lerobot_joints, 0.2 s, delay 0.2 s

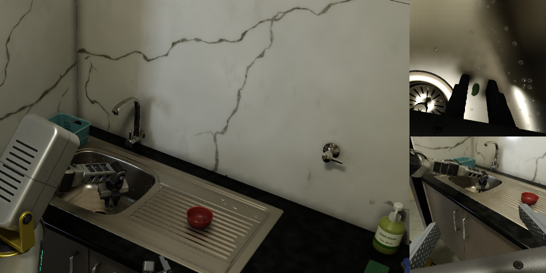R joints 42 29 -8 121 -68 83 -40, 348 -68 1080, -8 97 -22, 96 14 26, 110. L joints 38 68 -51 34 -110 62 73, 320 747 680, -6 32 -95, 97 25 3, 25. Torso joints 314. Camera 223 -1062 2021, 21 85 -48, 98 -19 10
{"right_j1.pos": 41.7, "right_j2.pos": 29.3, "right_j3.pos": -8.3, "right_j4.pos": 120.8, "right_j5.pos": -68.4, "right_j6.pos": 82.7, "right_j7.pos": -39.6, "right_grip.pos": 100, "left_j1.pos": 37.9, "left_j2.pos": 68.0, "left_j3.pos": -50.9, "left_j4.pos": 34.4, "left_j5.pos": -109.8, "left_j6.pos": 61.6, "left_j7.pos": 72.8, "left_grip.pos": 22, "t1.pos": 314.3}

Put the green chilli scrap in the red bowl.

{"right_j1.pos": 41.8, "right_j2.pos": 29.3, "right_j3.pos": -8.4, "right_j4.pos": 120.8, "right_j5.pos": -68.5, "right_j6.pos": 82.7, "right_j7.pos": -39.5, "right_grip.pos": 100, "left_j1.pos": 38.6, "left_j2.pos": 67.1, "left_j3.pos": -50.9, "left_j4.pos": 32.6, "left_j5.pos": -109.9, "left_j6.pos": 61.6, "left_j7.pos": 71.7, "left_grip.pos": 8, "t1.pos": 314.3}
